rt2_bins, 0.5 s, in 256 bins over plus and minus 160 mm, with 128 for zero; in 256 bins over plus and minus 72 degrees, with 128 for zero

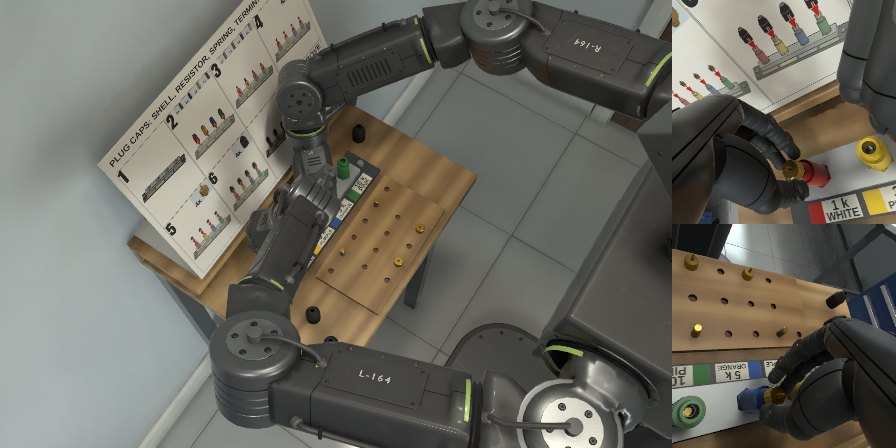R 531 -29 85, 14 -13 -98, -72 67 -19, 17, tips 13 25 104, 20 54 106, 6 54 106, -9 34 55, -18 33 50. L 530 91 85, -18 -7 -98, -93 -32 19, 17, tips 13 -24 105, 20 -54 106, 5 -54 105, -8 -34 55, -18 -32 50. Base. Camera 187 399 1189, 24 -32 -92, -83 -56 -2

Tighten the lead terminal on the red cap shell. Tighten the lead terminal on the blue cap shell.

0 129 128 128 128 128 113 255 128 131 128 128 123 128 127 124 128 128 128 128 128 128 128 128 128 127 128 128 113 255 128 122 128 127 133 128 128 131 128 128 128 128 128 128 128 128 128 128
